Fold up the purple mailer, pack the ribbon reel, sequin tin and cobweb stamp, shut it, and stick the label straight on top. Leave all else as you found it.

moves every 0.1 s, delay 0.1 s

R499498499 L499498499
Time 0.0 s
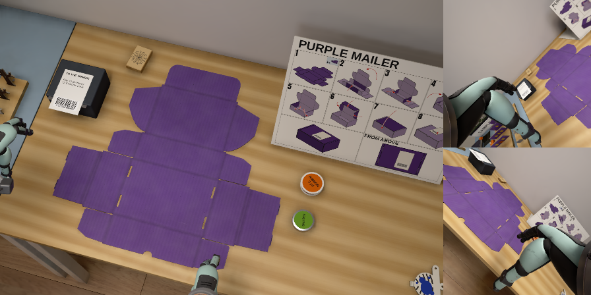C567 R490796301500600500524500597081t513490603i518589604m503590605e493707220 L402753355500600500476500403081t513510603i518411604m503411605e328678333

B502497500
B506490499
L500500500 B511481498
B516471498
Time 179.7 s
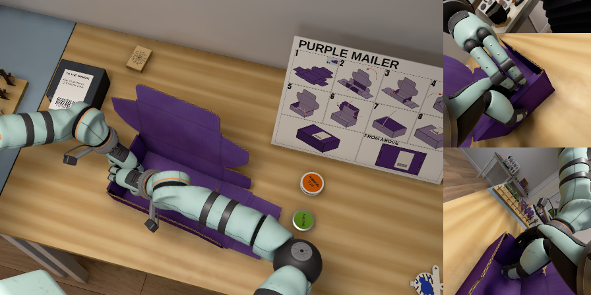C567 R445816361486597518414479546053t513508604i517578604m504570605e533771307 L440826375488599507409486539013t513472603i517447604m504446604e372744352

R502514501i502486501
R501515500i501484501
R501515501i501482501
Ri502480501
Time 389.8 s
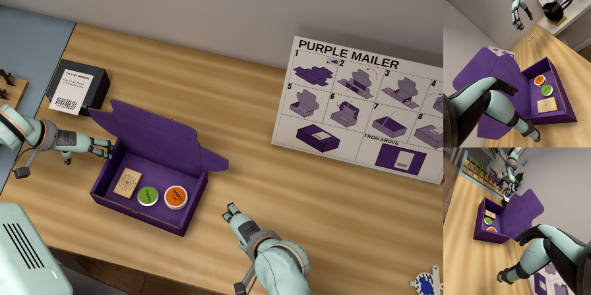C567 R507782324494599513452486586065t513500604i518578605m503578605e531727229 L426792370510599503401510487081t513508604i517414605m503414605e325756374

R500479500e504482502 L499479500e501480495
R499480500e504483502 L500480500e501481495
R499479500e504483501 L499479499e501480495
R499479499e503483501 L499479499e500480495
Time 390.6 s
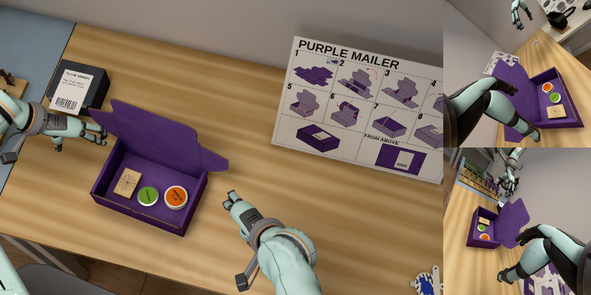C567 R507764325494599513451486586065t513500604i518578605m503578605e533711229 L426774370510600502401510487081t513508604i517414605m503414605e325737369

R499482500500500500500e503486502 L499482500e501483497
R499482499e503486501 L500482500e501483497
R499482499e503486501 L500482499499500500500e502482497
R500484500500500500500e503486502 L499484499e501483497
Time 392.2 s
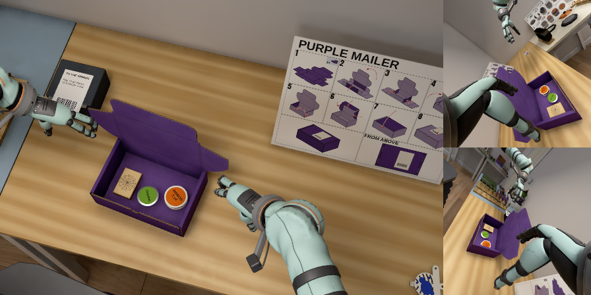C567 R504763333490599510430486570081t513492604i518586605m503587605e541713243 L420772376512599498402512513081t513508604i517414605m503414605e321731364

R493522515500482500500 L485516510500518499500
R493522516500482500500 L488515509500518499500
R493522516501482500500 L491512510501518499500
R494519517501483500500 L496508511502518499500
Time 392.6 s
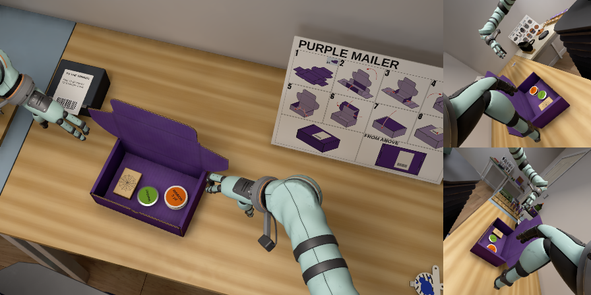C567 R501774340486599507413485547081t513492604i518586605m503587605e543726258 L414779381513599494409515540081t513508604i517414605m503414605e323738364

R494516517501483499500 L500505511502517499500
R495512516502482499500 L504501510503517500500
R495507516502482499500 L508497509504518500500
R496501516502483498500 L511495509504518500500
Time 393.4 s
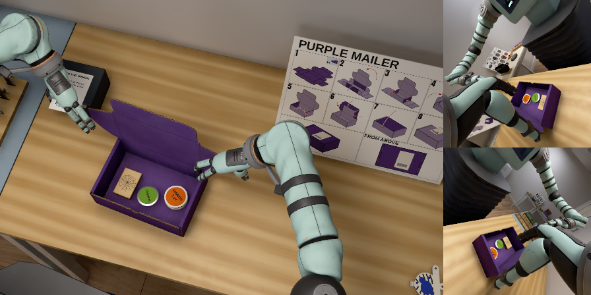C567 R498780356487599505401488493081t513492604i518586605m503587605e535734286 L422778391512599496444510582081t513508604i517414605m503414605e347738372

R496493516504482497500 L513494509504518499500
R497493516503482497500 L512493509505518500500
R497493516503483497500 L511493508505515500500
R496493516503483497500e476499530 L506496504503508500500
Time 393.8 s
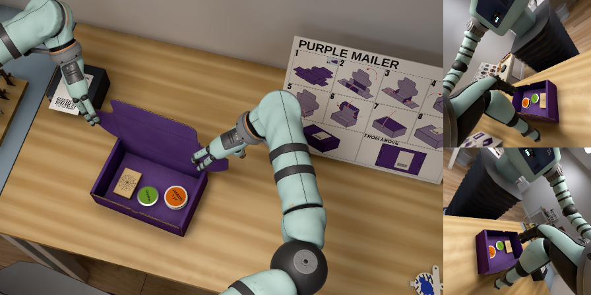C567 R498778363489599507405491469081t513492604i518586605m503587605e529733296 L427776395513599498466506594081t513508604i517414605m503414605e359736373

R497494514503484497500e476500527 L501497500
R497496507502491498500
L499498498500500500500
hold
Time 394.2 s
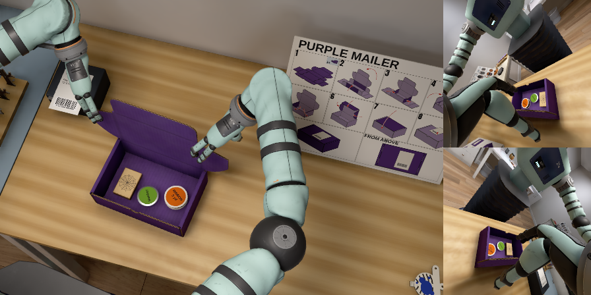C567 R497776368490599508413495452081t513492604i518586605m503587605e521733306 L428776396513599499470505595081t513508604i517414605m503414605e363734373

hold
hold
R499499499t500501500m501499500 L499500499
R499504499t500507500i500497500m501494500 L499505499t500496501i500503500m500505500
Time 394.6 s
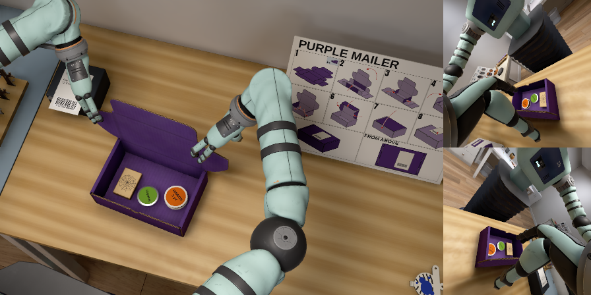C567 R497776368490599508412495452081t513492604i518586605m503587605e521733306 L429776395513599499470505595081t513508604i517414605m503414605e363734373

R499510499i500497500 L499510499i500503500
R499512498t500506500m500494500 L499512499i500502500m500505500
R500511498t500506500i500501499m500494500 L499512499t500496500i501499499m500505500
R500511499t500507500i500503498m500495500 L500512499i501497498m500505500
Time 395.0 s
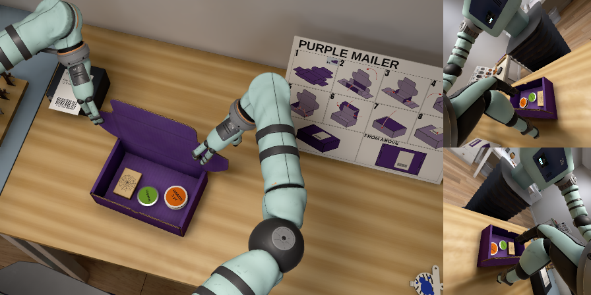C567 R497781368490599508412495452068t513499604i518579607m504581605e521735306 L429781396513599499470505595072t513504605i517421607m503419605e364737373

R499512499t500506500i500505498m500495500 L500512499t500498499i500495498m500505500
R499512498t500506500i500508498m500495500 L499512499t500497500i500492498m500505500
R499511498t500506500m500495500 L499512499t500496500m500505500
R499511499t500506500m500495500 L499512498t500495500m500505500
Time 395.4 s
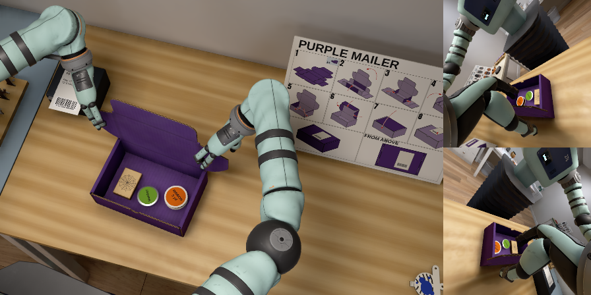C567 R497787368490599508412495452059t513506604i517583606m504574605e520738306 L429787396513599499470505595067t513500605i518417606m504425605e365740372

R499510499t500505500m500495500 L500510498500501500500m500505500
R499506498t500505500m500495500 L500506499t499497500m500505500
Rm500495500 L499501499t499496500m500505500
Rt500503500m500495500 Lm500505500
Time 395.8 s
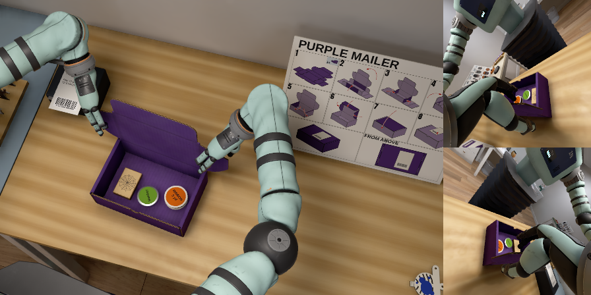C567 R497791368490599508412495452052t513512604i518587605m504568605e519741306 L429792396513599498471505596061t513496605i518413605m504431605e366743371

Rt500503500m500495500 Lt500496500m500505500
Rm500495500 Lt500497500m500505500
Rt500502500m500495500 Lt500497500m500505500
Rt500502500m500495500 Lt500497500m500505500
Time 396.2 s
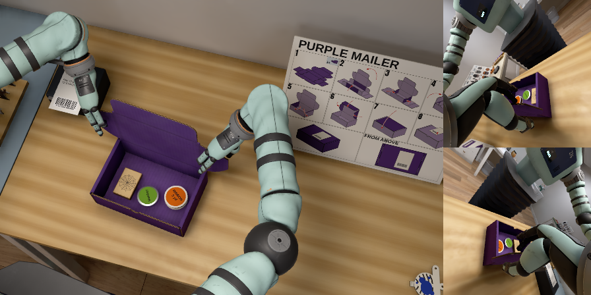C567 R497791367490599508412495452046t513515604i518587605m504562605e519741306 L429792396513599499471505596054t513492605i518413605m504437605e366743371

Rt500502500m500495500 Lt500497500m500505500
Rt500502500m500495500 Lt500497500m500505500
Rt500502500m500495500 Lt500497500m500505500
Rt500502500m500495500 Lt500497500m500505500
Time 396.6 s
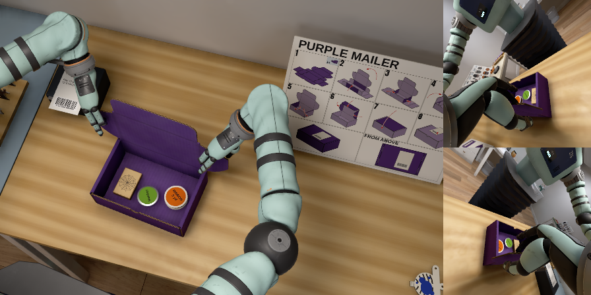C567 R497791368490599508412495452042t513517604i518587605m504556605e519741306 L429792396513599499471505596048t513489605i518413605m504443605e366743371

Rt500502500m499495500 Lt500497500m500505500
Rt500502500m499495500 Lt500497500m500506500
Rt500502500m500495500 Lt500496500m500506500
Rt500503500m500495500 Lm500506500
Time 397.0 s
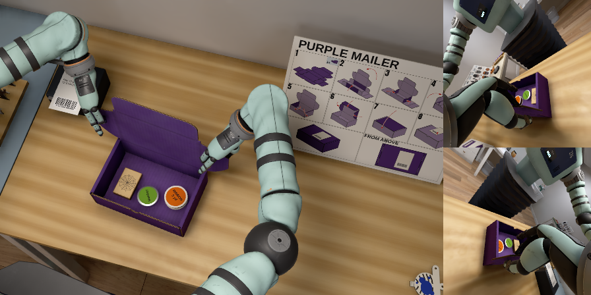C567 R497791367490599508412495452037t513519604i518587605m503550605e519741306 L429792396513599499471505596042t513485605i518413605m504449606e366743371

Rm500495500 Lt500496500m500506500
R498498498t500503500m500495500 L499498497t500496500m500502499
R497498496t500498500 L498498496500499500500t500496500m500500499
R497499495t501513496i500490502m500496497 L498499495t500496500
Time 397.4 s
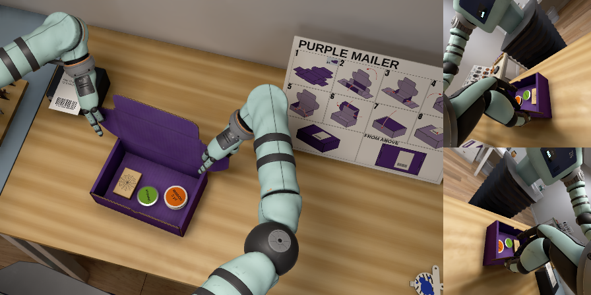C567 R497791367490599508412496452033t513521605i518587605m503545606e519741305 L429791395513599499471505595035t513481605i518413605m504453605e365743371

R497499495t503527490i499480504m501492495 L498499494t500496500
R498498496500501501500t505537482i499472502m501489493 L498498495t500495500
R498498496t504530485m501487492 L499498496t500499499
Rt503524488i500485499m500482490 L499499497t501486496i500510503m500505498
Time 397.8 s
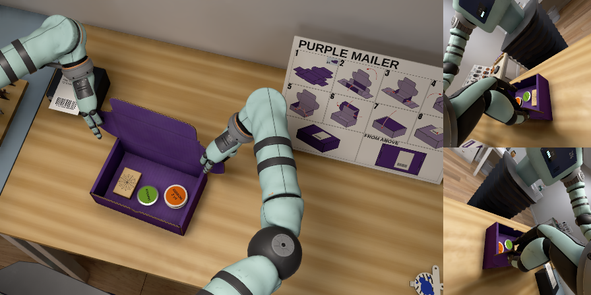C567 R496791365490599508412495453006t515535601i517559608m505548606e521742304 L428791394513599499470505595032t513478605i518413605m504452605e363744371

Rt502529486i500486491m501473487 Lt503472488i499521503m500509495
Rt502529487i500490492 L499498498t505465481i499528502m501512493
Rt502530485i500493492m502473486 Lt504475487i499518501
Rt502531482i501498497m503473483 Lt503479489i500512500m500517491
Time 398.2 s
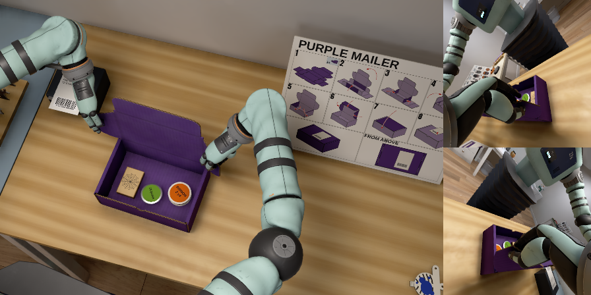C567 R495791365489599508412494452000t515537603i516547602m503547608e521742304 L428792393513599499471505595008t513464600i517436608m506451605e363744371

Rt502531481i501499499m504472482 Lt503483491m497518490
Lt504471486i499516492m498528487
Lt505470486i500513492
R500499498500501499500 L499498499501499500500t506470485
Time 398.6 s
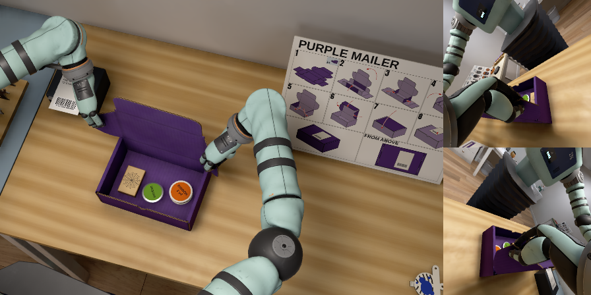C567 R495791365489599508412494452000t515539603i517550602m502547608e521742304 L428792393513599498471505595000t512463602i517453603m503451608e363744371

R499499496t502529482m504471481 L498498497t507468482i500501498m503530482
R498499495 L497498495
R497498494 L497499495500499500500i500501500
R496499493500502499500t501529482i500497500m504470480 L498499493500498500500
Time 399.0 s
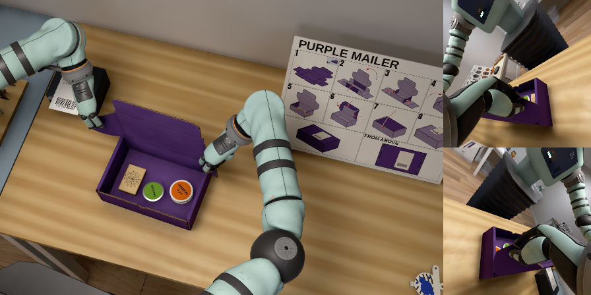C567 R495791364490599508412495452000t515539603i517550602m502547608e521742303 L428791392513599499471505595000t512461603i517451602m503451609e362744371

R494499492501502499500 L499499489501498500500m504531480
R491499491501503500500 L499499487501497499500e489501500
R490500490501505500500 L500500487501495499500
R490500491502509501500m504471479 L500500487501491498500
